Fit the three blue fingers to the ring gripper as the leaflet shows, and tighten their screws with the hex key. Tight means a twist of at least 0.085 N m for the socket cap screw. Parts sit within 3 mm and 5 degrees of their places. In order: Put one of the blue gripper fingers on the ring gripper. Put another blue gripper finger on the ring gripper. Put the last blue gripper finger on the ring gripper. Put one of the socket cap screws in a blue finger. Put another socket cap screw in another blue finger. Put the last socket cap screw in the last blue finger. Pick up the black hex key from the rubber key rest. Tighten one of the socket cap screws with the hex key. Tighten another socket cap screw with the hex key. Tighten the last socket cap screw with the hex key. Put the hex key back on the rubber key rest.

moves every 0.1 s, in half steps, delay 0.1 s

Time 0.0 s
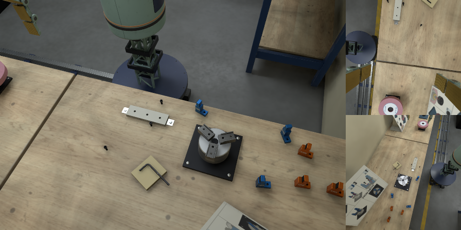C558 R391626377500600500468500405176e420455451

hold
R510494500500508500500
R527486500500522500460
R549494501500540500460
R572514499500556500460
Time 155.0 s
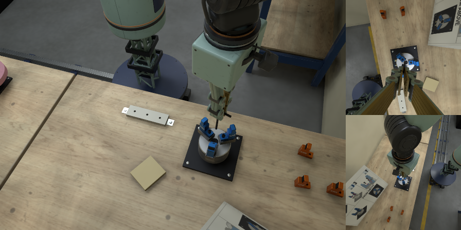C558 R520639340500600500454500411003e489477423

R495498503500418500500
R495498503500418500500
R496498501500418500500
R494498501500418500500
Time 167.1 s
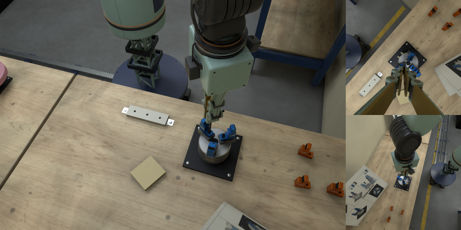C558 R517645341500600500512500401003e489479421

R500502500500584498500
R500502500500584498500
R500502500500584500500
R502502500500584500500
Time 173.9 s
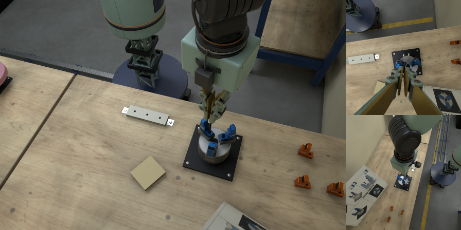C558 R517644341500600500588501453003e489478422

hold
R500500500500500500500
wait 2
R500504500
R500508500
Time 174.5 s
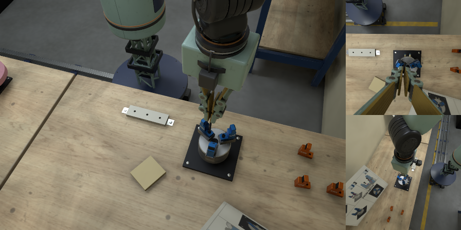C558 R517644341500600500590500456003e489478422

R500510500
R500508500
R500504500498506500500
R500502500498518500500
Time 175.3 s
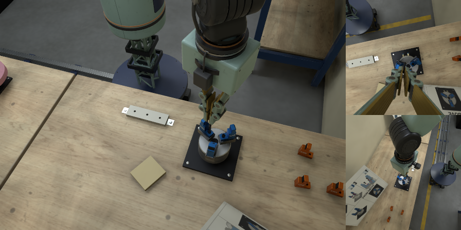C558 R517646341500600500568500426003e489479421

R500502500500584500500
R500502500500584500500
R500502500500584500500
R500502500500584500500
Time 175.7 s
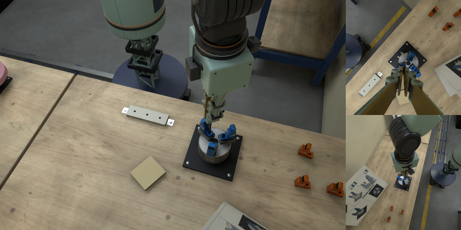C558 R517646341500600500513500401003e489479421

R500502500500586500500
R500502500500584500500
R500502500500584500500
R500502500500584500500
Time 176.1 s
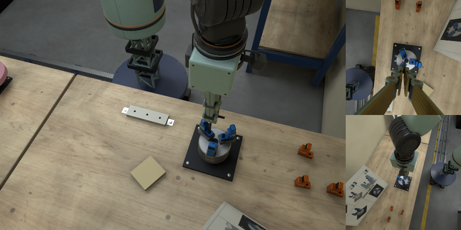C558 R517646341500600500453500412003e489479421

R500502500500584500500
R500502500500584500500
R500502500500584500500
R500502500500584500500
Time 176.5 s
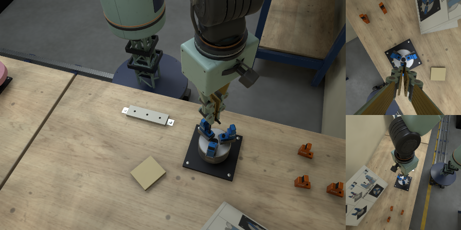C558 R517646341500600500411500455003e489479421

R500502500500584500500
R500502500500584500500
R500502500500584500500
R500502500500584500500
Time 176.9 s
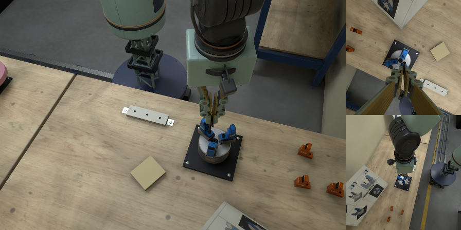C558 R517646341500600500401500515003e489479421

R500502498500584500500
R500502500500584500500
R500502500498584500500
R500502500500584500500
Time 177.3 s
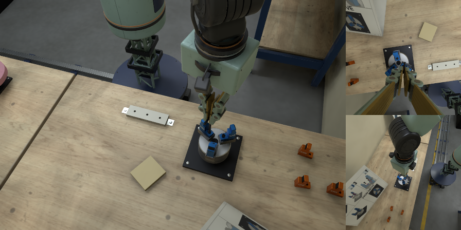C558 R517646341500600500428500570003e489479421

R500502498500584500500
R500502498500584500500
R500502500500584500500
R500502500498584500500
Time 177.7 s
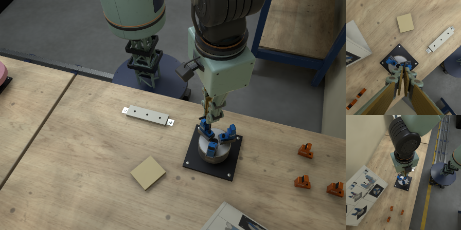C558 R517646341500600500481500598003e489479421

R500502500498584498500
R500502500500584500500
R500502498500584500500
R502502500500584500500
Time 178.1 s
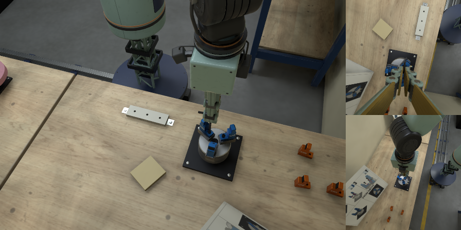C558 R517646341500600500542500591003e489479421

R500502500498584500500
R500502500498578498500
R500502498500550498500
hold
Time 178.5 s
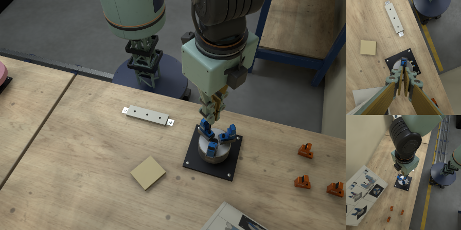C558 R517646341500600500584500554003e489479421

hold
hold
R500494500
R500490500500494500500
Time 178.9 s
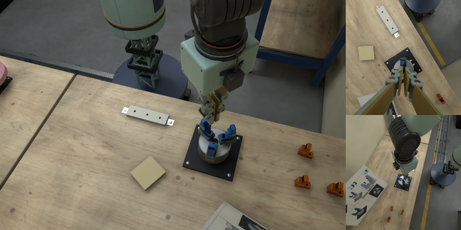C558 R517646341500600500586500551003e489479421

R502488500500466500500
R502496500500434500500
R500500500500416500500
R500500500500414500500
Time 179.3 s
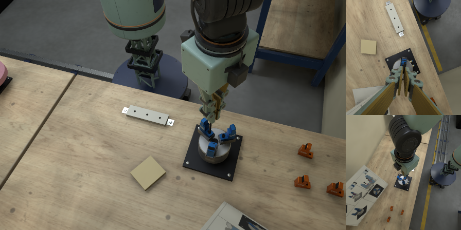C558 R517644341500600500566500575003e489478422

R500500500500416500500
R500500500500416500500
R500500500500416500500
R500500500500416500500
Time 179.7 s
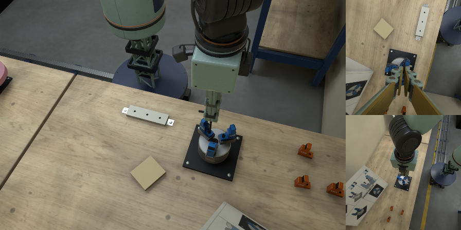C558 R517644341500600500510500600003e489478422

R500500500500414500500
R500500500500414500500
R500500500500416500500
R500500500500416500500
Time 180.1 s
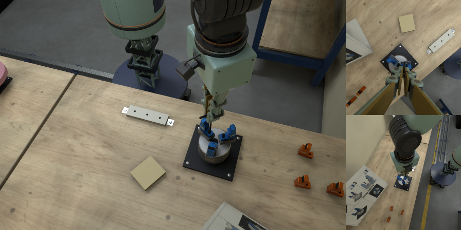C558 R517644341500600500450500586003e489478422

R500500500500414500500
R500500500500416500500
R498500500500416500500
R500500500500414500500
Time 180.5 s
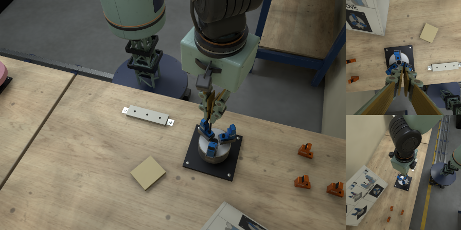C558 R517644341500600500409500541003e488478422

R500500500500414500500
R500500500500416500500
R500500500500416500500
R500500500500414500500
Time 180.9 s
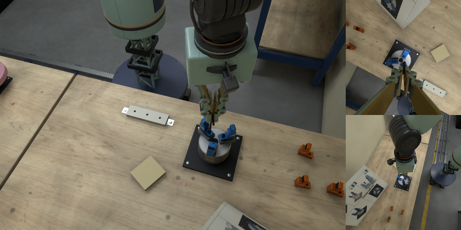C558 R517644341500600500402500480003e488478422

R500500500500414502500
R500500500500414502500
R500500500500416500500
R500500500500416500500
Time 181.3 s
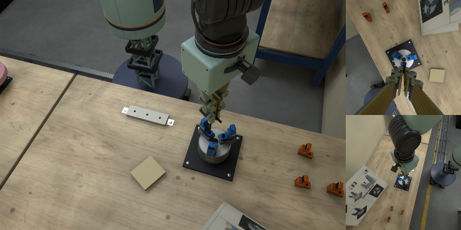C558 R517644341500600500432500426003e489478422

R500500500500416500500
R500500500500414500500
R500500500500414500500
R500500500500416500500
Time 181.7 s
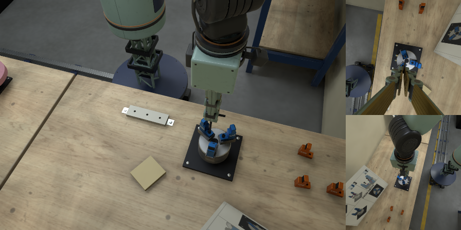C558 R517644341500600500488500401003e489478422

R500500500500416500500
R500500500500414500500
R500500500500414500500
R500500500500416500500
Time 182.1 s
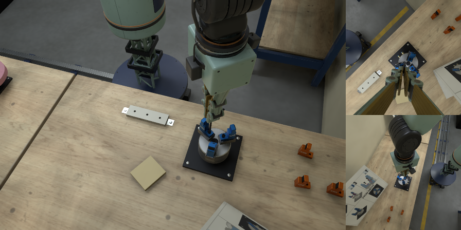C558 R517644341500600500548500413003e489478422

R500498500500416500500
R500500500500420500500
R500500500500448500500
hold
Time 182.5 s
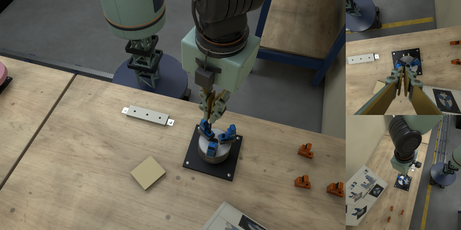C558 R517644341500600500589500454003e489478422

R500500500500498500500
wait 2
R500504500
R500506502
R498508502500498500500
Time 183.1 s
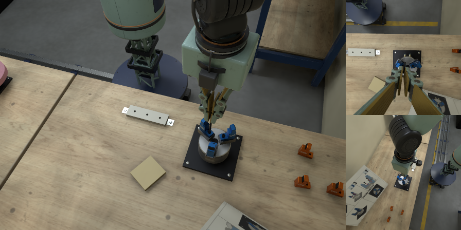C558 R517645341500600500590500456003e489479421

R500508500500500500500
R500506500500506498500
R500502500500518500500
R500502500500546500500
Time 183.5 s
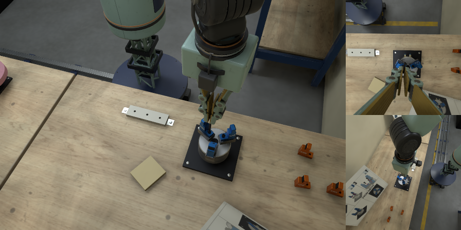C558 R517646341500600500589500454003e489479421

R500502500500570500500
R500502500500582500500
R500502500500584500500
R500502500500584500500
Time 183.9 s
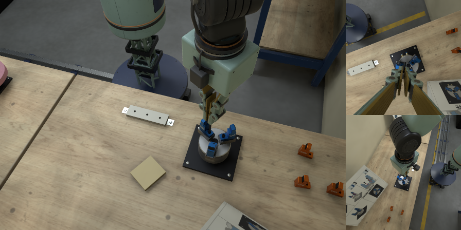C558 R517646341500600500556500417003e489479421

R500502500500584500500
R500502500500584498500
R500502500500584500500
R500502500502584500500
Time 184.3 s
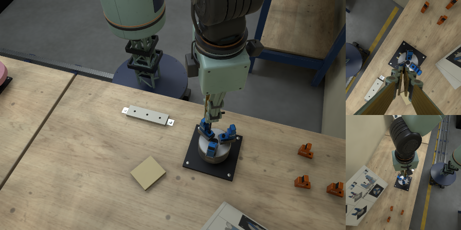C558 R517646341500600500497500400003e489479421

R500502500502584500500
R500502500500584500500
R500502500500584500500
R500502500500584500500
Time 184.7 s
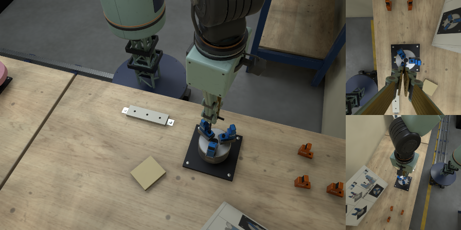C558 R517646341500600500440500420003e489479421

R500502500500584500500
R500502500500584500500
R500502500500584500500
R500502500502582500500
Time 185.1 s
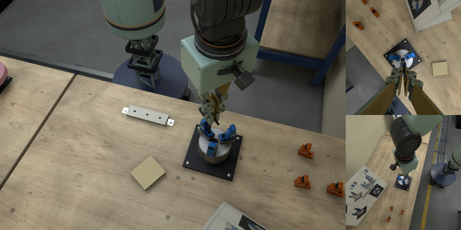C558 R517646341500600500405500470003e489479421

R500502500500582500500
R500502500500584500500
R500502500500586500500
R500502500500584500500
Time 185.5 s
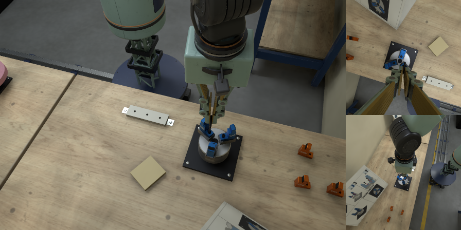C558 R517646341500600500405500530003e489479421

R500502500500584500500
R500502500500584500500
R500502500500584498500
R500502500500584498500
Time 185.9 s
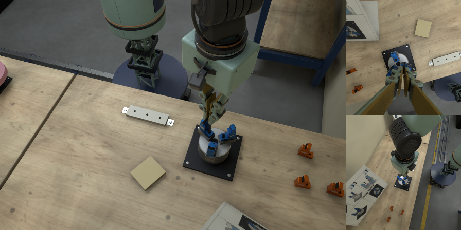C558 R517646341500600500439500580003e489479421

R500502500500584500500
R500502500502584500500
R500502500500584500500
R500502500500584498500
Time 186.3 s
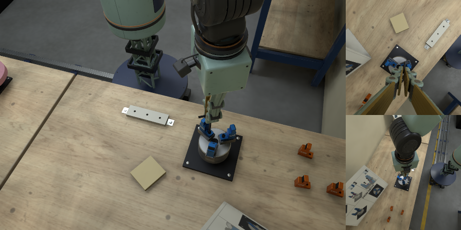C558 R517646341499600500497500600003e489479421

R500502500500584498500
R500502500500584500500
R500502500500584500500
R500500500500584500500
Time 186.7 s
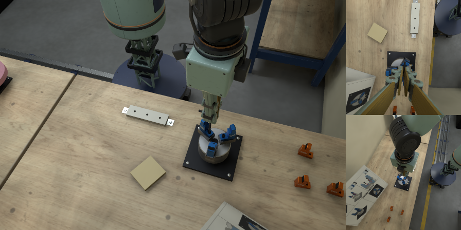C558 R517646341500600500555500584003e489479421

R500500500500578500500
R502500500500550500500
hold
hold
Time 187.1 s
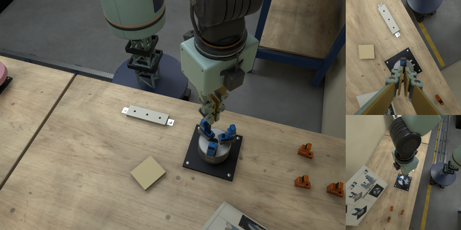C558 R517646341500600500586500551003e489479421

hold
R500494500
R500490500500494500500
R500490500500466500500
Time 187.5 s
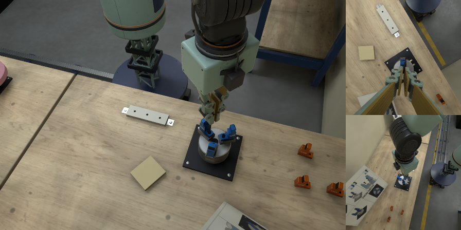C558 R517645341500600500586500552003e489478422

R500496500500434500500
R500500500500418500500
R500500500502416500500
R500500500500416500500
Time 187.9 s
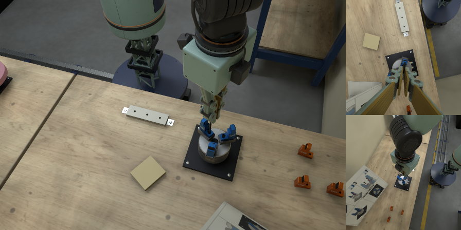C558 R517644341500600500553500585003e489478422

R500500500500416500500
R500500500500416500500
R500500500500416500500
R500500500502416500500
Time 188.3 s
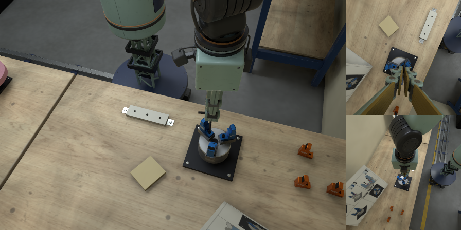C558 R517644341500600500494500600003e489478422

R498498500500414500500
R500500498500414500500
R500500500500414500500
R500500500500416500500
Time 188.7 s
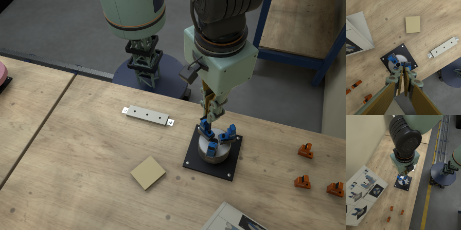C558 R517644341500600500437500577003e489478422

R500500500500416500500
R500500500500414500500
R500500500500414500500
R500500500500414500500
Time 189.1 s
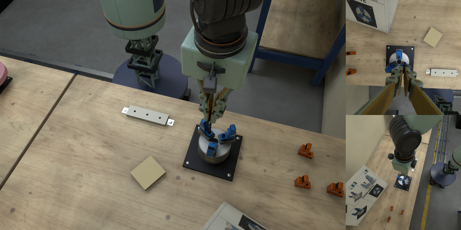C558 R517644341500600500403500526003e488478422

R500500500500416500500
R500500500500416500500
R500500500500414500500
R500500500500414500500
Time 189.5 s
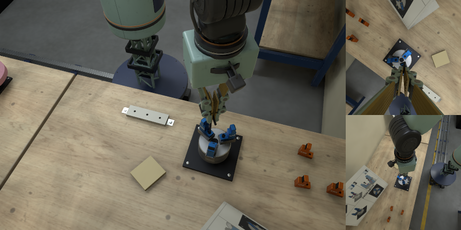C558 R517644341500600500406500465003e488478422

R500500500500416500500
R500500500500416500500
R500500500500414500500
R500500500500416500500
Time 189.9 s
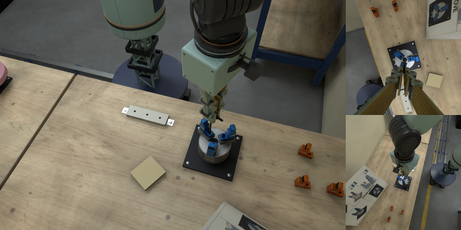C558 R517644341500600500445500417003e488478421

R500500500500416500500
R500500500500414500500
R500500500500414500500
R500500500498416500500
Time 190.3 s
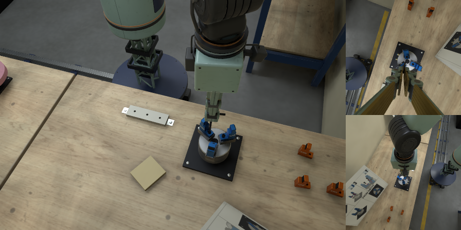C558 R517644341500600501504501400003e489478421

R500500500498416500500
R500500500500414500500
R500500500500414500500
R500500500500414500500
